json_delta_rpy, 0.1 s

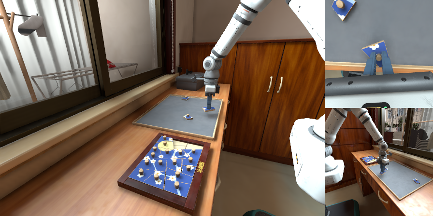R 521 -150 59, 0 0 -100, 31 -95 0, 11. Camera 289 633 369, 53 -76 -37, -83 -56 -3

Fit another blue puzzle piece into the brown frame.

{"arm": {"position": {"x": -3.9, "y": 25.5, "z": 3.6}, "rotation": {"roll": 0.2, "pitch": 0.1, "yaw": -1.4}, "grip": 0.00}}
